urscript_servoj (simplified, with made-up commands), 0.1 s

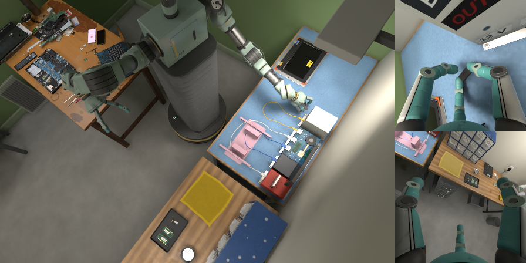R joints 140 29 72 133 27 133 49, 203 -514 452, 78 4 -63, 11 -99 8, 142, tips 0 -82 147, 71 41 147, -71 41 147. L joints 38 14 -16 50 2 -72 144, 666 425 26, 45 53 -72, 43 -83 -35, 25, tips 0 23 146, 11 -6 142, -20 -15 146. Torso joints 484. Base. Camera 800 -374 1379, -31 12 -94, 63 77 -11
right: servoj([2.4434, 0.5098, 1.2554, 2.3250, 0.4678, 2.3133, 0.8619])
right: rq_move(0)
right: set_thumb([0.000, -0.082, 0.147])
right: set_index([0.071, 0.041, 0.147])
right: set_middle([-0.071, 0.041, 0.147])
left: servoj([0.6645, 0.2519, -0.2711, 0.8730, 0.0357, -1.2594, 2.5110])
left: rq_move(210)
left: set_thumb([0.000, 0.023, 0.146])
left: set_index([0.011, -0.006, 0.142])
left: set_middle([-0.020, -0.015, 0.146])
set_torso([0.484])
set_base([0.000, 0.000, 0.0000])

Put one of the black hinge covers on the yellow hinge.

left: servoj([0.6592, 0.2620, -0.2744, 0.9191, 0.0673, -1.3039, 2.5118])
left: rq_move(237)
left: set_thumb([0.000, 0.016, 0.143])
left: set_index([0.011, -0.006, 0.141])
left: set_middle([-0.014, -0.005, 0.142])
set_base([0.000, 0.000, -0.0001])
